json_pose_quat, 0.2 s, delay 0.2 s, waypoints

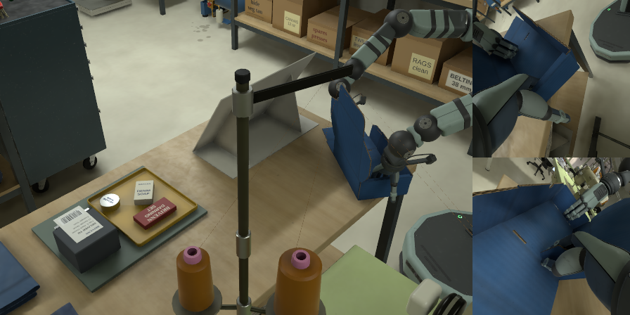R 587 -99 834, -2 5 -100, 12 99 5, 0, tips 14 35 103, 18 44 104, 3 44 104, -10 44 101. L 598 149 858, 3 34 -94, 9 94 34, 62, tips 13 -9 107, 18 -84 106, 3 -85 106, -10 -85 103. Base. Camera 1306 1029 1808, -23 -76 -61, -96 30 -1
{"right": {"position": [0.587, -0.099, 0.834], "rotation": [0.010, -0.060, -0.998, -0.025], "gripper": 0.000, "thumb": [0.014, 0.035, 0.103], "index": [0.018, 0.044, 0.104], "middle": [0.003, 0.044, 0.104], "ring": [-0.010, 0.044, 0.101]}, "left": {"position": [0.598, 0.149, 0.858], "rotation": [0.008, 0.045, 0.984, 0.174], "gripper": 0.062, "thumb": [0.013, -0.009, 0.107], "index": [0.018, -0.084, 0.106], "middle": [0.003, -0.085, 0.106], "ring": [-0.010, -0.085, 0.103]}, "base": [0.000, 0.000, 0.000]}

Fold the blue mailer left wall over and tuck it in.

{"right": {"position": [0.583, -0.102, 0.812], "rotation": [0.023, -0.061, -0.998, -0.014], "thumb": [0.018, 0.063, 0.087], "index": [0.016, 0.027, 0.096], "middle": [0.004, 0.038, 0.101], "ring": [-0.010, 0.042, 0.100]}, "left": {"position": [0.599, 0.147, 0.852], "rotation": [0.006, 0.038, 0.991, 0.131], "gripper": 0.052, "thumb": [0.012, -0.006, 0.105], "index": [0.018, -0.073, 0.106], "middle": [0.003, -0.067, 0.105], "ring": [-0.010, -0.069, 0.102]}}
